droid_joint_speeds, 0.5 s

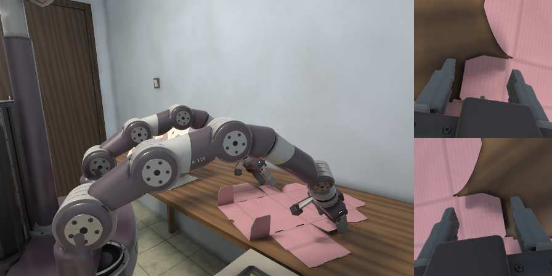R joints 4 57 7 59 36 28 -27, 720 -171 37, 55 24 -80, 1 -96 -28, 68. L joints 3 55 7 62 36 26 -26, 715 166 37, 55 -23 -80, 2 -96 29, 68. Torso joints 585. Base. Camera 135 -680 446, 33 92 -20, 94 -35 -3

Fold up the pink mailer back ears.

[0.08, -0.02, 0.08, -0.09, 0.69, 0.33, -0.32, 0.30, 0.08, -0.05, 0.12, -0.09, 0.76, 0.31, -0.41, 0.31, 0.000, 0.000, 0.000, 0.000]
